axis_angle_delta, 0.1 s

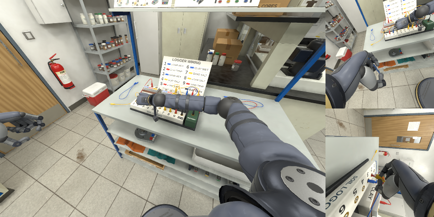R 715 -136 103, 74 -25 -63, 38 92 8, 0, tips 17 36 105, 19 56 107, 7 45 63, -10 43 56, -22 42 51. L 499 298 243, -17 -30 -94, -86 51 -1, 14, tips 17 -27 107, 17 -68 108, 6 -43 74, -10 -41 66, -21 -39 60. Base. Head -22 42. Camera 128 -31 570, 69 -28 -67, -38 -92 0

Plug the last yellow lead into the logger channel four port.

right position: 1.2 -1.8 0.7; rotation: -0.55 -0.66 0.51 7.9; thumb: 0.3 1.6 -0.8; index: 0.4 -1.7 -1.2; middle: 0.0 0.0 0.0; ring: 0.0 0.0 0.0; little: 0.1 0.0 0.0
left position: 0.0 0.0 0.0; gripper: 1.4; thumb: 0.0 0.0 0.0; middle: 0.0 0.0 0.0; little: 0.1 0.0 0.0
base: 0.0 0.0 0.0
head: 0.1 0.0
